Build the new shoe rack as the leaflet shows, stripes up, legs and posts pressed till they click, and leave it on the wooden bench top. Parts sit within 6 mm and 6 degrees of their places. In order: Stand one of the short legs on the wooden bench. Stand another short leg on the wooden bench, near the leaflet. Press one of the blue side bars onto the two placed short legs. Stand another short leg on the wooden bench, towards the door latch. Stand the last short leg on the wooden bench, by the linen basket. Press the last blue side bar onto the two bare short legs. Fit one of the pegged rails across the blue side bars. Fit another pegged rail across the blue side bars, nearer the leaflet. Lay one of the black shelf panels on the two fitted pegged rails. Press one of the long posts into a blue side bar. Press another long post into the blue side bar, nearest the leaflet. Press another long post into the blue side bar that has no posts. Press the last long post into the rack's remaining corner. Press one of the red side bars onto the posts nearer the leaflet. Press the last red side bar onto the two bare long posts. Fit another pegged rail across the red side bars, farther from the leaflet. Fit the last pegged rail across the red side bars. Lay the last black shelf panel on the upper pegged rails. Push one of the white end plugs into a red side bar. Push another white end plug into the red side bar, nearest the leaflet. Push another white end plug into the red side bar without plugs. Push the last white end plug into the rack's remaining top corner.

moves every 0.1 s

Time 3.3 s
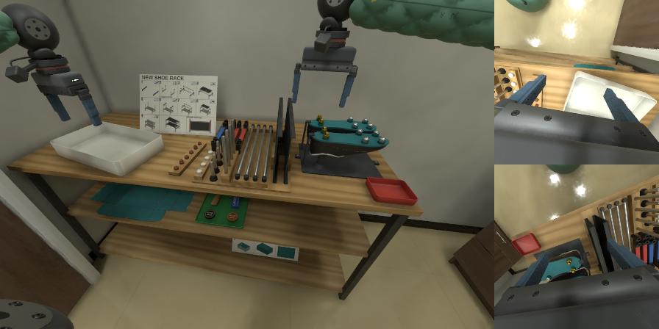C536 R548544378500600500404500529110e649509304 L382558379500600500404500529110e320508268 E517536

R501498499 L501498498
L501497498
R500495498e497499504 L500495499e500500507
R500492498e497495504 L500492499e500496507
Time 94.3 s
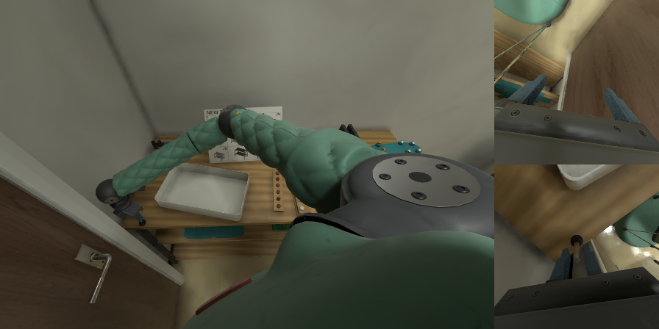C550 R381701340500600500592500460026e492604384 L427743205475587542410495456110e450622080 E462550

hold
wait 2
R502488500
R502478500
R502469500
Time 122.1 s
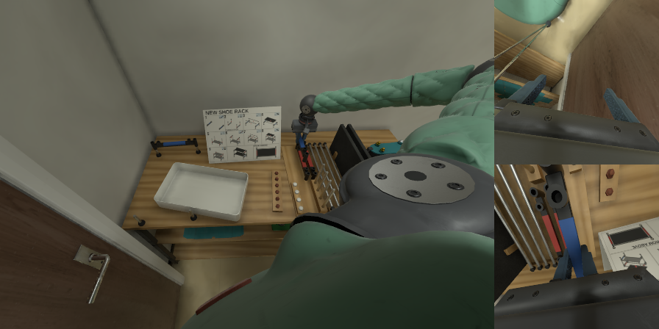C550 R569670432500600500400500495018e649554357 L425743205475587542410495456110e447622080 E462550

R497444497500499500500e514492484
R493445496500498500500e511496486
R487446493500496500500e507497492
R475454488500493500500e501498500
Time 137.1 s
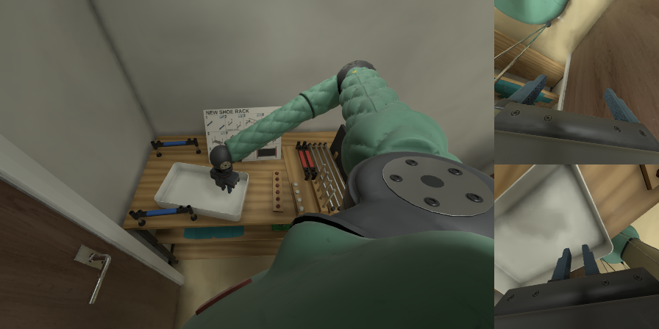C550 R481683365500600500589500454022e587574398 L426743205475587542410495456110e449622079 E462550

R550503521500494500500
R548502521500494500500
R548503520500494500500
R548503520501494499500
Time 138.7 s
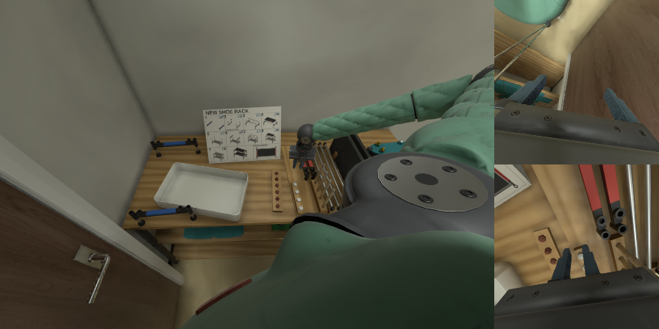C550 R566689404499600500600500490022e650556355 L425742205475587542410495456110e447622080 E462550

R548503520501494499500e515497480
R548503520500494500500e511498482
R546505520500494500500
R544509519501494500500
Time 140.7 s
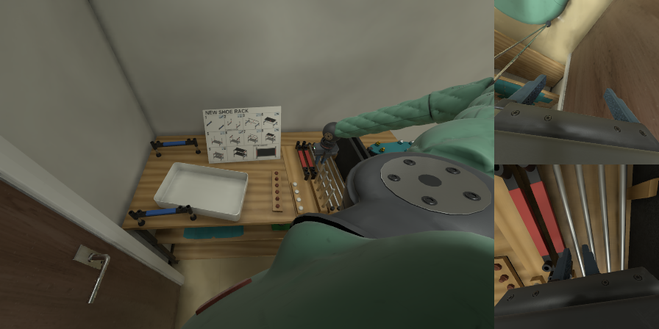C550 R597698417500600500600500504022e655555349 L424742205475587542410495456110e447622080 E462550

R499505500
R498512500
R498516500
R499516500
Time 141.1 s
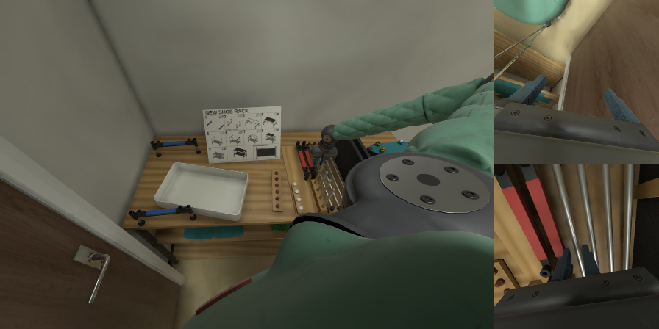C550 R597703418500600500600500504022e653556352 L424742205475587542410495456110e447622080 E462550

R499514499
R499510498
R500504499
hold
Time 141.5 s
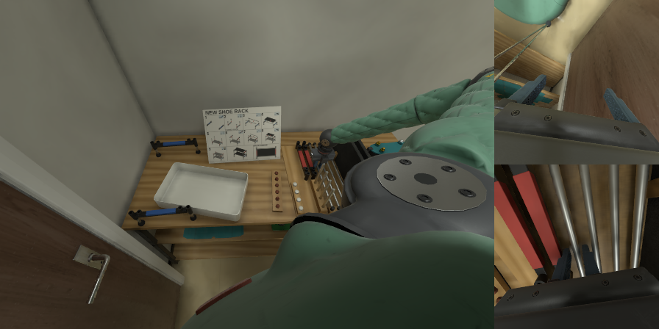C550 R597708417500600500600500504022e650558355 L424742205475587542410495456110e447622080 E462550

hold
R500498499500500500478
hold
hold
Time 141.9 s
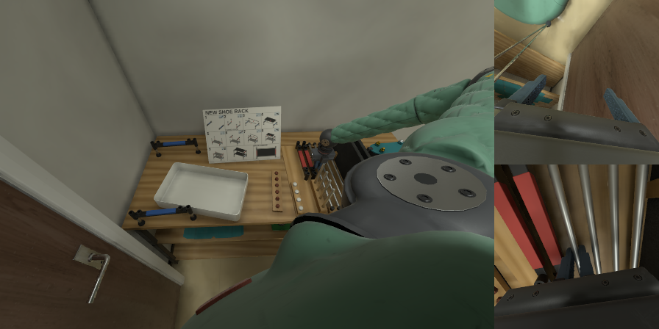C550 R597708418500600500600500504011e650558355 L424742205475587542410495456110e447622080 E462550

hold
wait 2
R499488499
R499475499
R500461498
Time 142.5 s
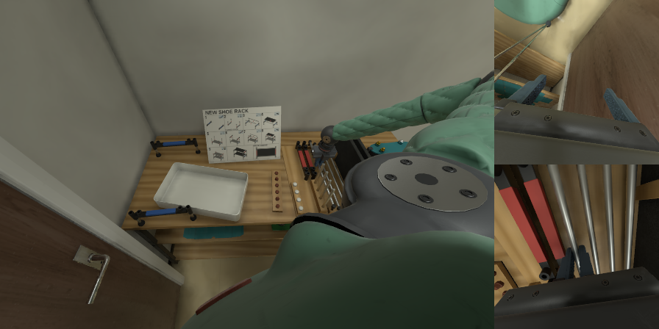C550 R597701418500600500600500504011e653556352 L424742205475587542410495456110e447622079 E462550

R500451498e520492470
R500445499e521493468
R499444498e519494470
R499443499e515495472
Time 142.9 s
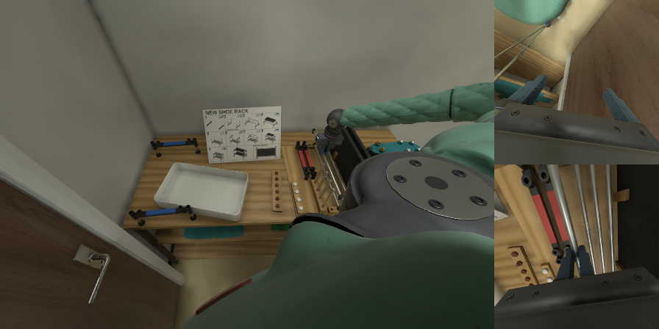C550 R597678418500600500600500504011e662552339 L424742205475587542410495456110e446622080 E462550

R499443500e514497473
R497445499e510498478
R493445499e509497480
R486446499e505498488
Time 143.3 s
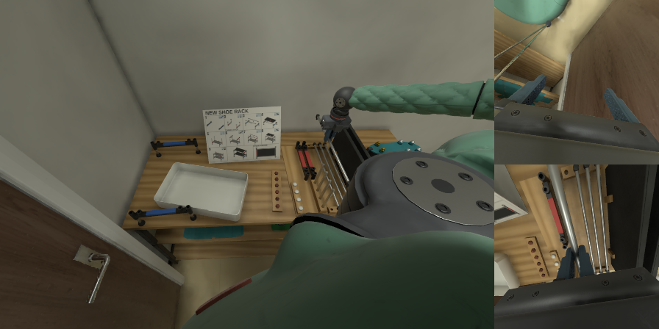C550 R595654418500600501600500504011e667551328 L424743205474587542410495456110e446622080 E462550

R477451498e501500497
R466459498e496501508
R457468498499499500500e491502518
R450478497e487503526
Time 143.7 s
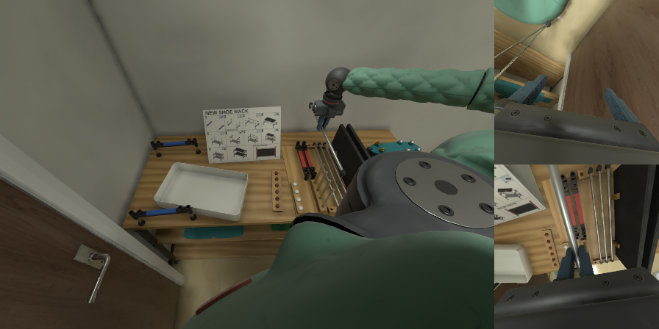C550 R579637417500600500600500505011e666551330 L424743205474587542410495456110e447622080 E462550

R445487497e483504532
R444494496e480504536
R444498496500499500500
R443499495
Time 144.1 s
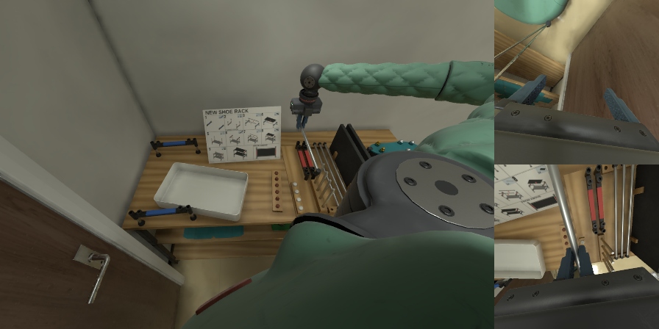C550 R555635415500600500600500506011e658553345 L424742205474587542410495456110e447622080 E462550

R444498495
R445498496
R444498495500499500500
R444498495
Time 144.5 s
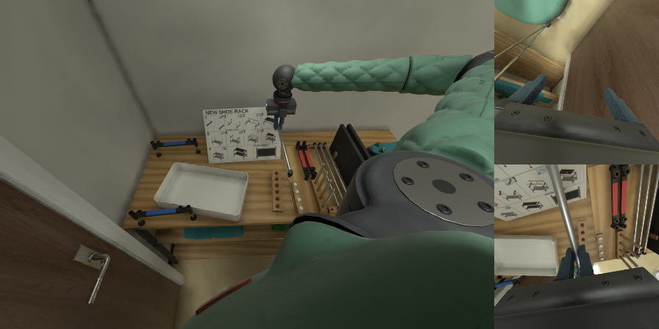C550 R531635414501600500600499506011e645554362 L425742205475587542410495456110e447622080 E462550

R445498495
R445498495e461502536
R445498494e457502535
R445497495500499501500e456501533
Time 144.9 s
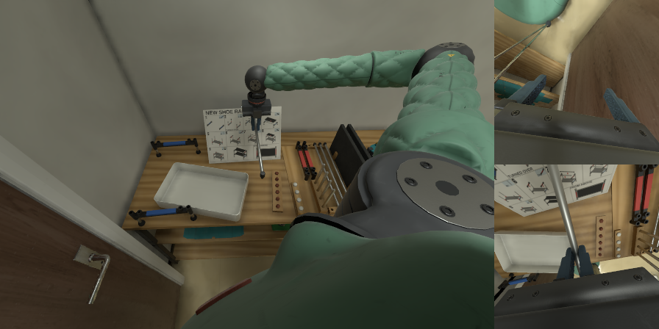C550 R507636412500600499600500507011e628556378 L425743205475587542410495456110e448622079 E462550

R445499494
R444498495500499500500
R445498495
R445497495
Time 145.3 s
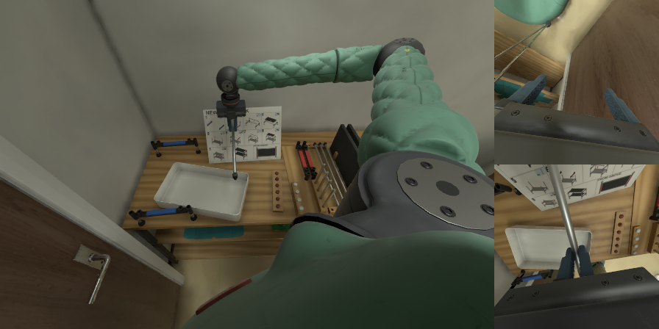C550 R483635410501600499600499508011e607558391 L425743205475587542410495456110e448622079 E462550

R445498495e448502523
R444498495500499501500e446502521
R444498495e447503518
R445498494e445502516
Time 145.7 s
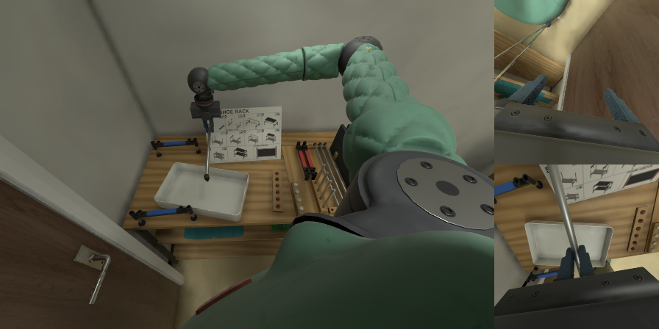C550 R458636409500600499600500509011e585559400 L426743205475587542410495456110e449622079 E462550

R446498495500499500500
R445498495
R446497495
R446499494
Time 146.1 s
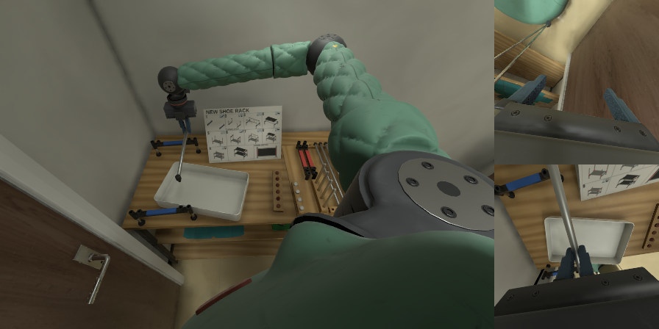C550 R434635407501600498600499509011e562559405 L426742205475587542410495456110e449621079 E462550

R445498495e444504503
R446498495e443500501
R446498495500499501500
R446501496
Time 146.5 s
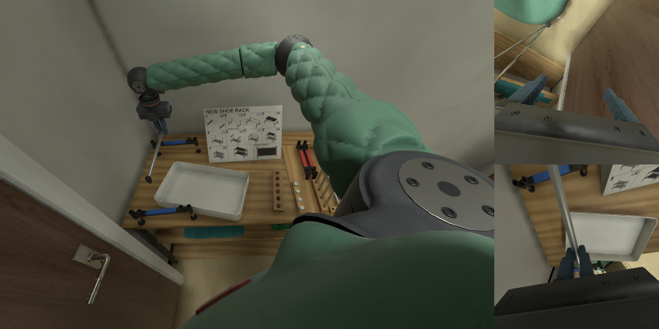C550 R410634405500600498599500510011e538560405 L426741205475587542410495456110e450621079 E462550

R447504496
R451515496e445510490
R454524496500499500500
R463535497
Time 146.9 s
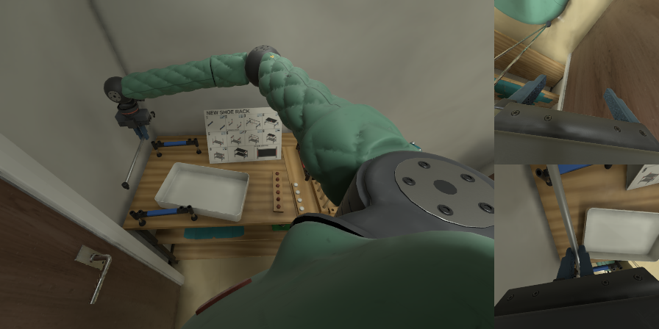C550 R388644404501600497599499511011e515565401 L427743205475587542410495456110e450622079 E462550

R473546498
R485550500e475528488
R494552500e481528489
R500551500e487528490
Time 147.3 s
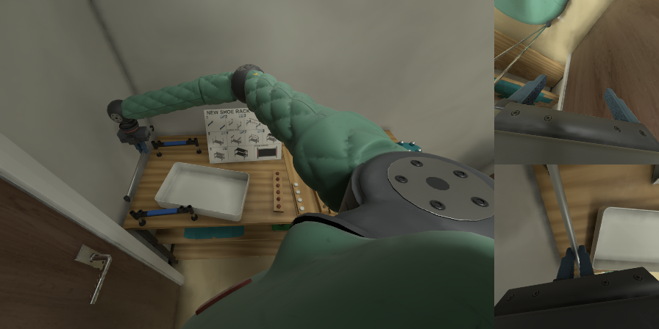C550 R382667404501600498599499511011e504577397 L427743205475587542410495456110e451622079 E462550

R502548499e488527490
R502535500
R502522500
R502509500
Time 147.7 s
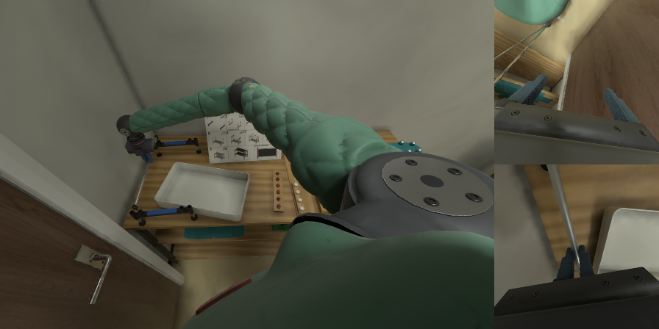C550 R382681403501600498599500511011e501585393 L427743204475587542410495456110e451622079 E462550

R502502499
hold
hold
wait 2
R503498501
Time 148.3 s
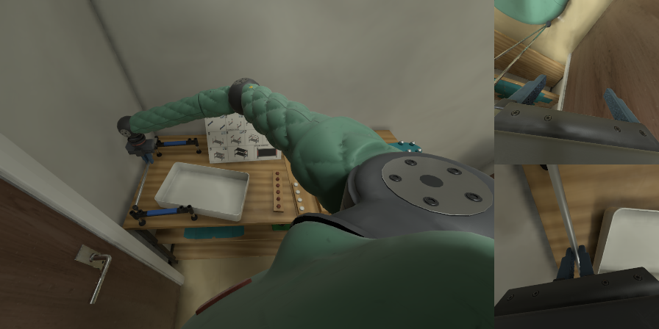C550 R382681403500600498599500511011e501586393 L427743205475587542410495456110e450622079 E462550

hold
hold
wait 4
R502499500
R501501501
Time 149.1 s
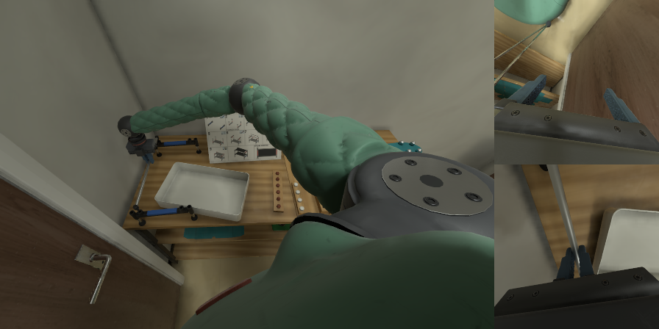C550 R382681404501600498599500511011e502586394 L427743205475587542410495456110e451622079 E462550

R501503501
R501504500
R501504500
R501503500
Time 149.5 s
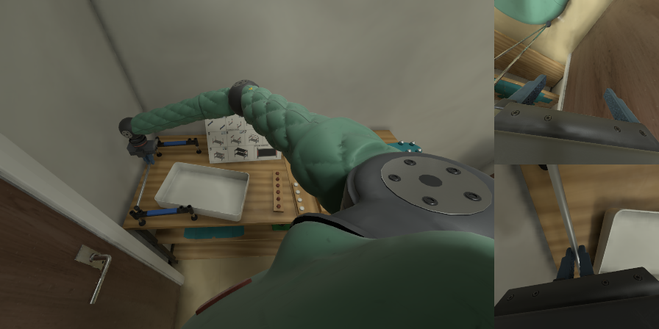C550 R382684404501600498599500511011e501587393 L427743205475587542410495456110e450622079 E462550

R502502500
R502502500
R502503500
R501504500
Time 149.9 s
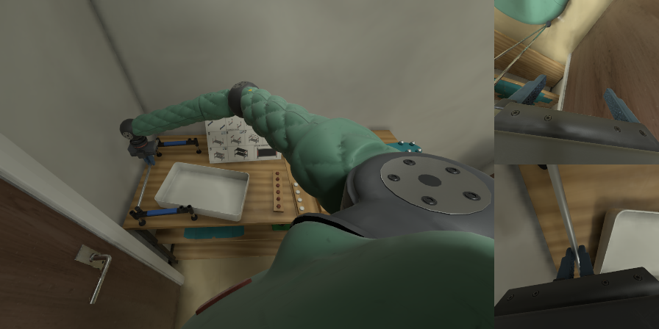C550 R382686404500600498599500511011e501589393 L427743205475587542410495456110e450622079 E462550

R501504500501500500500
R502504499502500500500
R502503499502500501500
R502501500
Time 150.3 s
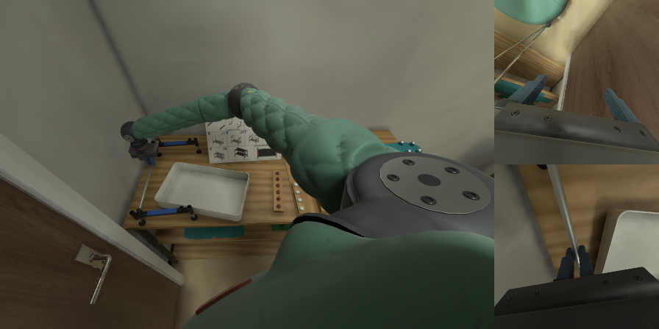C550 R382688404500600500599500511011e501589392 L427743205475587542410495456110e451622079 E462550

R502500500
hold
hold
R501498500
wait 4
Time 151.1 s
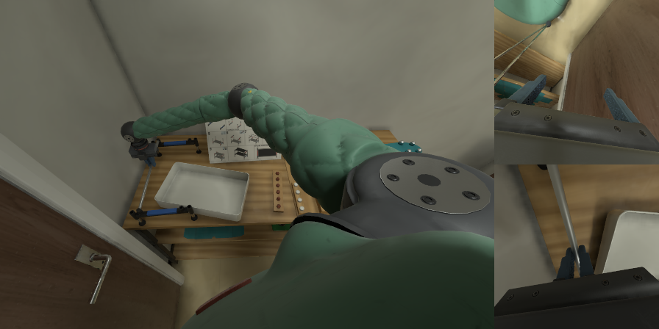C550 R382688404500600500599500511011e501589392 L427743205475587542410495456110e450622079 E462550

R502499499500500500513
hold
hold
R501498500
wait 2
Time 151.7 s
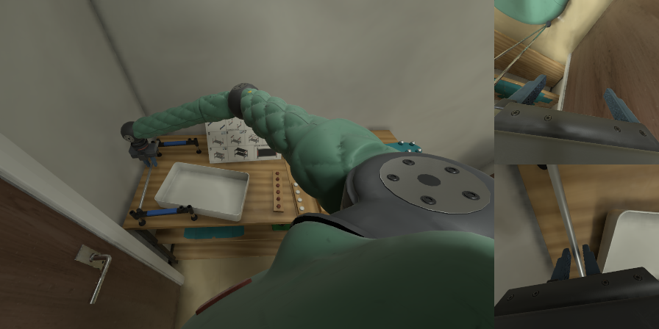C550 R382688404500600500599500511024e501590392 L427743205475587542410495456110e450622079 E462550

R502489500
R502479500
R505473500
R510474500
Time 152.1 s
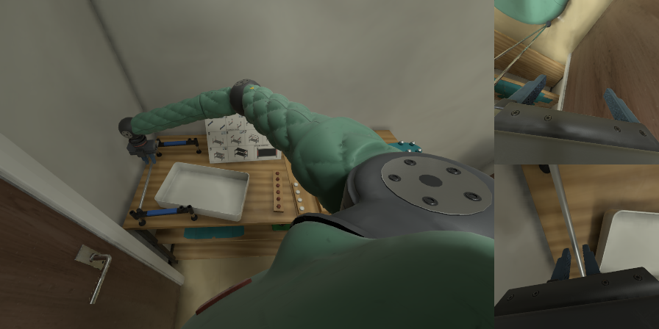C550 R383681404500600500599500511024e503586394 L427743205475587542410495456110e451622079 E462550

R521482500
R534493500e527494510
R546500501e538494512
R553501501500501500500
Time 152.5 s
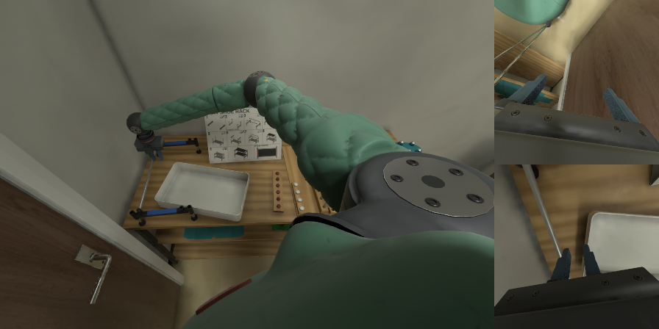C550 R396677404500600501599500511024e517582399 L427743205475587542410495456110e451622079 E462550

R556503500
R555502501
R554503500
R556503500e548497503
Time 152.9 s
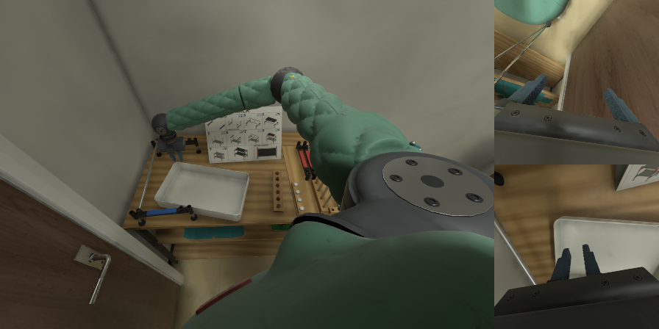C550 R420678405500600501599500510024e539581402 L426742205475587542410495456110e450622079 E462550

R554503500e544493502
R556503501499501500500
R555503500
R555502501
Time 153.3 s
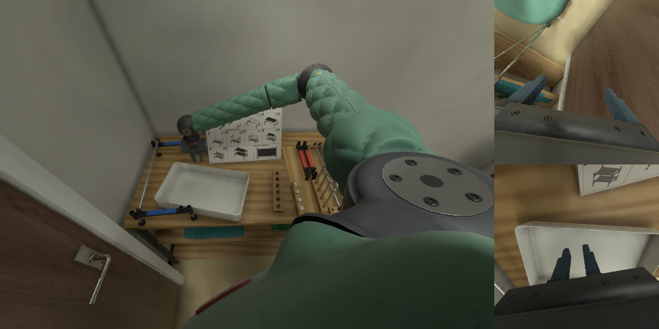C550 R444680405499600500600501509024e562579402 L426742205475587542410495456110e449622079 E462550

R553502500
R555503500500501499500
R553502500e543492491
R553502500e544491489
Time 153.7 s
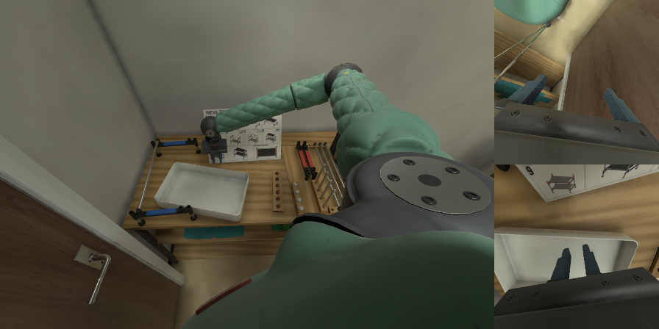C550 R467682406500600500600500509024e582576399 L426742205475587542410495456110e449622079 E462550

R555503500e547492486
R555503499500501500500e546492484
R554502500e543492483
R553502500e541491482
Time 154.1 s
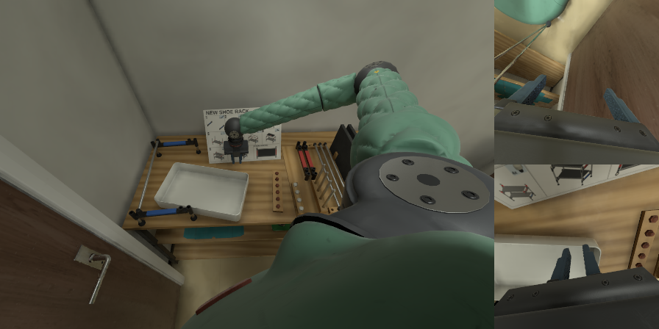C550 R491684406500600500600500508024e603573392 L425743205475587542410495456110e448622079 E462550

R554503499
R554502500
R553502500
R555502500500501500500
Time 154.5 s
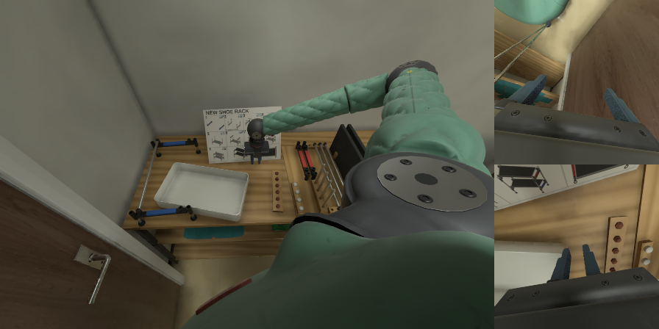C550 R515686407500600500600500508024e621568382 L425743205475587542410495456110e448622079 E462550

R554502499
R553502499
R554502500
R553502500500501499500
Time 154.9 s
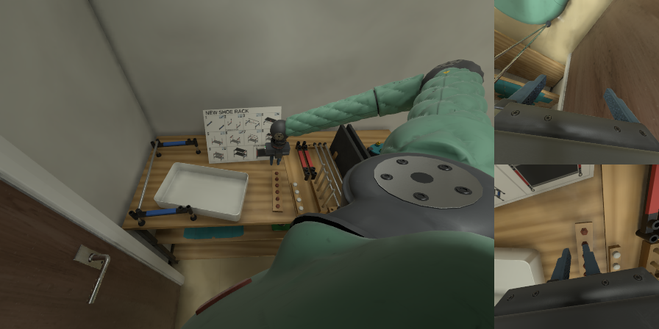C550 R538687407499600500600501507024e636563370 L425743205475587542410495456110e447622080 E462550

R554502500
R554502499
R553502500
R554502500
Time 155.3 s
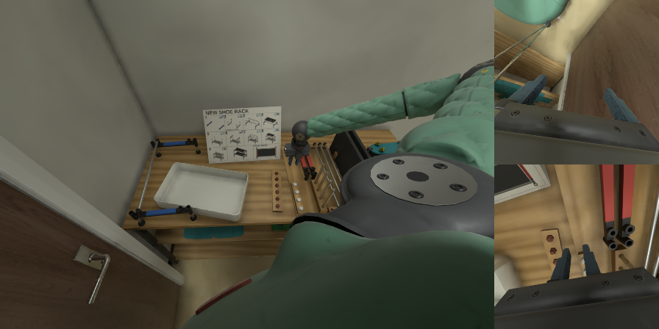C550 R562689407500600500600500506024e648557358 L425743205475587542410495456110e447622080 E462550

R553502500500501500500
R554503499e520490474 Le500500500
R554504499
R552505500
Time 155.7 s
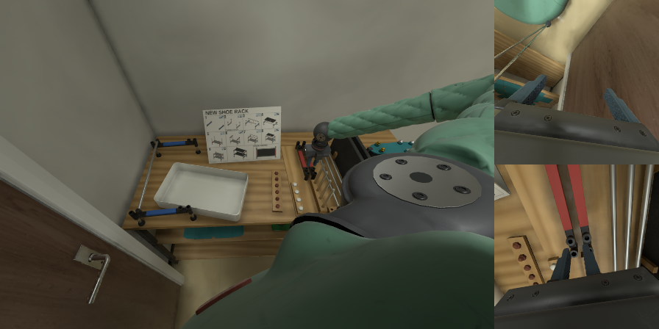C550 R586691408500600500600500505024e657552347 L424743205475587542410495456110e447622080 E462550

R551509499
R543511500500501500500
R529513500
R516512500
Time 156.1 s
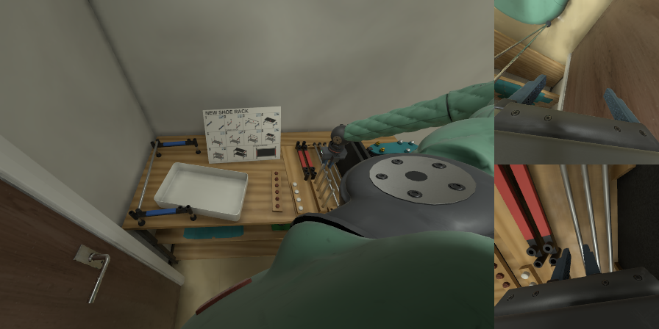C550 R604696408500600500600500504024e659549343 L424743205474587542410495456110e446622080 E462550

R505507500
hold
hold
R500498499
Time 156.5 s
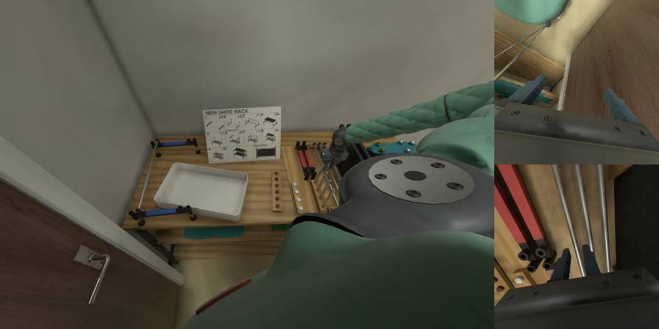C550 R606699408500600500600500504024e659550343 L424743205475587542410495456110e446622080 E462550

hold
hold
hold
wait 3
R497498499
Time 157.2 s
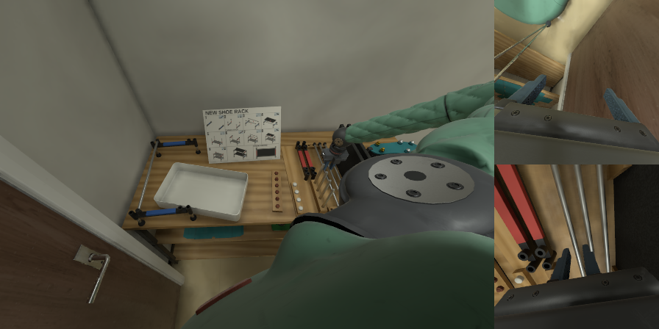C550 R606699408500600500600500504024e659550343 L424743205475587542410495456110e446622080 E462550

hold
R498499499
hold
hold
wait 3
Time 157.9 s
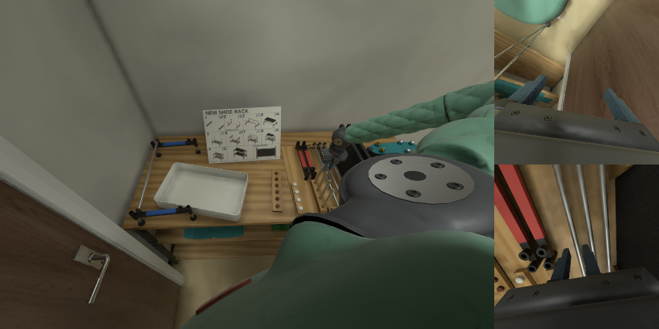C550 R605699408500600500600500504024e659550344 L424743205475587542410495456110e446622080 E462550

R499505499
R499512499
R499515499
R499515499
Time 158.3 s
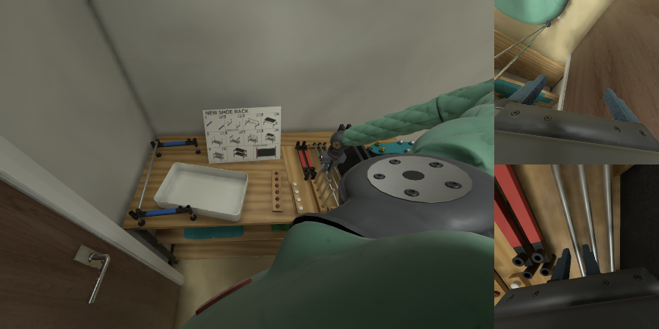C550 R605704408500600500600500504024e657551347 L424743205475587542410495456110e446622080 E462550

R500514499
R500510500
R500504499
R499500499501500500500
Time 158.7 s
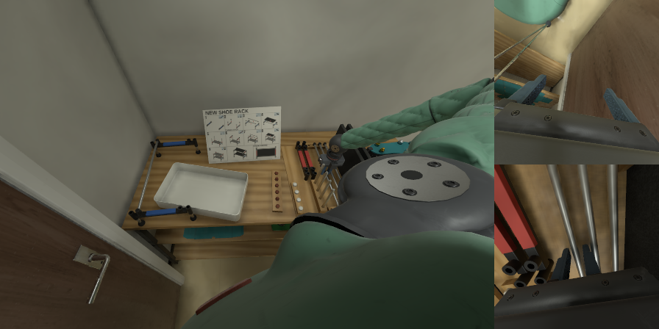C550 R606709408500600500600500504024e655553349 L424743205475587542410495456110e446622080 E462550

hold
R499498499
R499498499500500500476
hold
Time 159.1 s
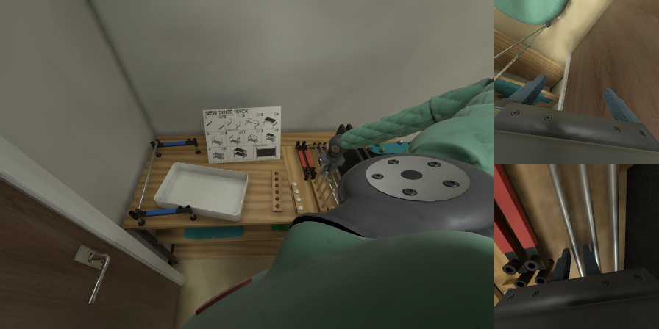C550 R605708408500600500600500504023e655553350 L424743205475587542410495456110e446622080 E462550

hold
hold
hold
hold
R500489499
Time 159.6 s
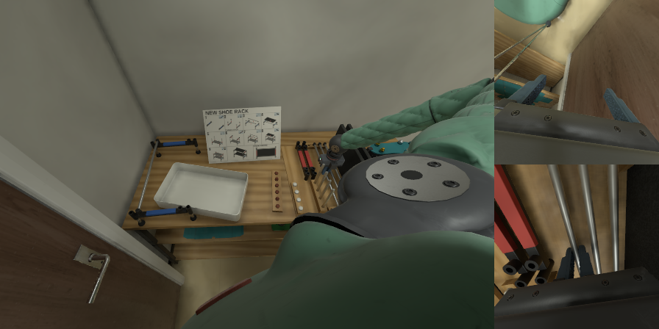C550 R605708408500600500600500504011e655553350 L424743205475587542410495456110e446622080 E462550

R500477499e511494486
R499463499e515489477
R499453499e518487471
R500447498
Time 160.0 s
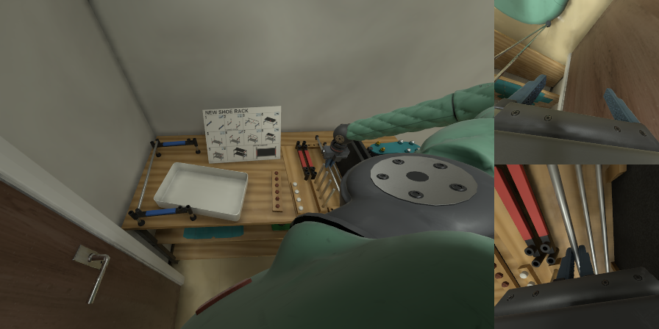C550 R605691408500600500600500504011e661548340 L424742205475587542410495456110e446622080 E462550

R500446499
R499446499
R498446499e512490473
R498445500e512492472
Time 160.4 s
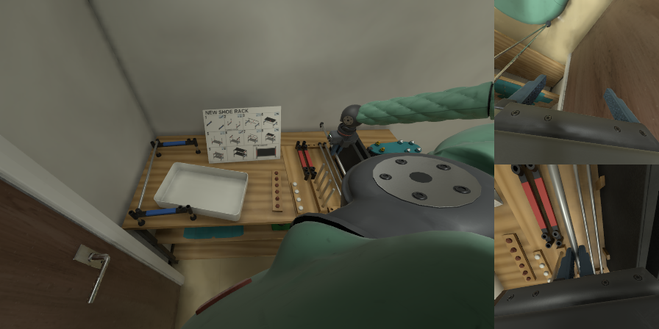C550 R605667408500600500600500504011e667542327 L424742205474587542410495456110e446622080 E462550

R496447500e509493477
R489447499e507494481
R481449498e504496488
R470456498e500500499
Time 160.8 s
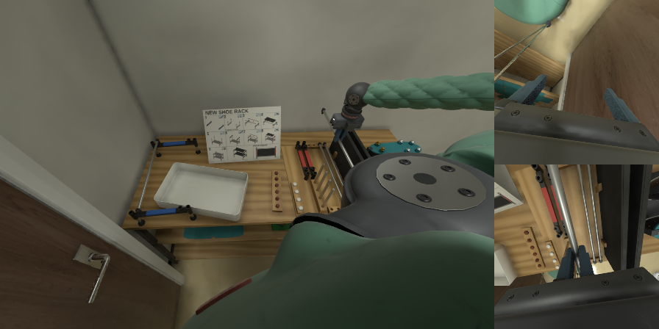C550 R599645408500600500600500504011e671539318 L424742205474587542410495456110e446622080 E462550

R461464499e496503510
R454475499500499500500e492507520
R449484498e489509527
R446491497499499500500e487511532
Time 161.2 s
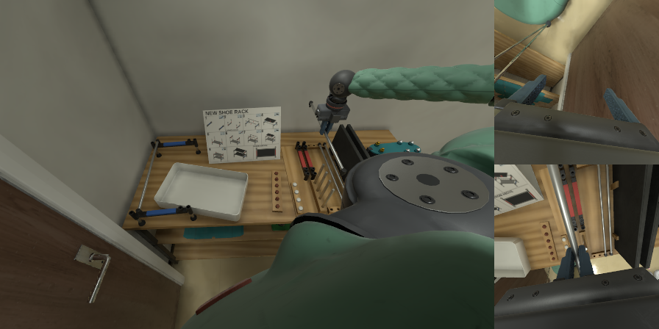C550 R579636407500600500600500505011e668542325 L424743205474587542410495456110e447623080 E462550

R445496497e483513536
R446499497500499500500
R446499496
R447498496
